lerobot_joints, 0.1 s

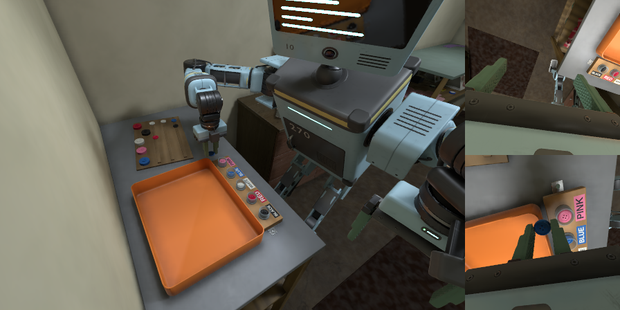R joints 122 55 -87 128 -88 93 -8, 407 -224 99, 0 -1 -100, -99 16 0, 27. L joints 0 125 48 100 -59 96 -146, 460 363 299, 0 1 -100, 0 -100 -1, 110. Torso joints 357. Base. Camera 748 319 628, -48 -59 -65, -78 62 3
{"right_j1.pos": 121.6, "right_j2.pos": 54.7, "right_j3.pos": -87.5, "right_j4.pos": 127.8, "right_j5.pos": -87.6, "right_j6.pos": 92.9, "right_j7.pos": -7.9, "right_grip.pos": 24, "left_j1.pos": 0.3, "left_j2.pos": 124.9, "left_j3.pos": 48.5, "left_j4.pos": 99.8, "left_j5.pos": -58.8, "left_j6.pos": 96.4, "left_j7.pos": -145.5, "left_grip.pos": 100, "t1.pos": 357.2, "forward.pos": 0.0, "left.pos": 0.0, "turn_left.pos": 0.0}

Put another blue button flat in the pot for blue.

{"right_j1.pos": 120.3, "right_j2.pos": 47.2, "right_j3.pos": -87.7, "right_j4.pos": 129.8, "right_j5.pos": -88.7, "right_j6.pos": 92.1, "right_j7.pos": 1.6, "right_grip.pos": 20, "left_j1.pos": 0.1, "left_j2.pos": 124.9, "left_j3.pos": 48.4, "left_j4.pos": 100.0, "left_j5.pos": -58.9, "left_j6.pos": 96.2, "left_j7.pos": -145.5, "left_grip.pos": 100, "t1.pos": 358.7, "forward.pos": -0.1, "left.pos": 0.1, "turn_left.pos": 0.0}
